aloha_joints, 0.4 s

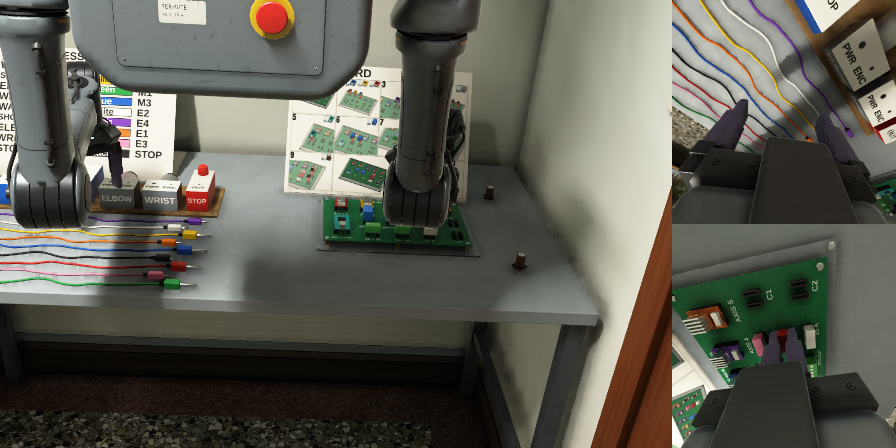R joints 1 2 9 92 26 -93 55, 419 -350 41, 0 0 -100, -100 0 0, 11. L joints -7 0 10 110 7 -103 23, 380 320 103, 0 0 -100, 64 -77 0, 94. Torso joints 519. Base. Camera -847 -104 696, 88 -4 -47, -1 -100 5
[-0.126, 0.005, 0.167, 1.919, 0.126, -1.798, 0.405, 1.00, 0.011, 0.027, 0.158, 1.604, 0.446, -1.628, 0.966, 0.12, 0.519, 0.000, 0.000, 0.000]

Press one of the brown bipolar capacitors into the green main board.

[-0.126, 0.005, 0.167, 1.918, 0.127, -1.798, 0.405, 1.00, 0.011, 0.028, 0.157, 1.605, 0.446, -1.630, 0.967, 0.27, 0.519, 0.000, 0.000, 0.000]
